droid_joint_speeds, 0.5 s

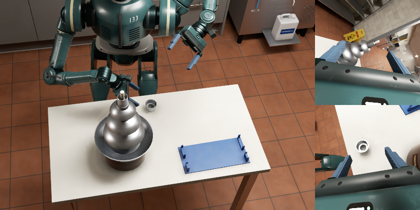R joints 36 20 -57 120 -121 76 -17, 317 82 874, -3 69 -72, 100 4 0, 87. L joints 31 147 -23 135 -128 -22 126, 392 262 1232, 82 -52 -25, -22 -69 69, 110. Torso joints 358. Base. Camera 1576 140 2470, -60 2 -80, -2 100 4

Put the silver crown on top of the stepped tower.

[-0.12, -0.14, -0.17, -0.22, -0.13, -0.11, -0.18, 0.21, 0.00, 0.00, 0.00, 0.00, 0.00, 0.00, 0.00, 0.00, 0.000, 0.000, 0.000, 0.000]
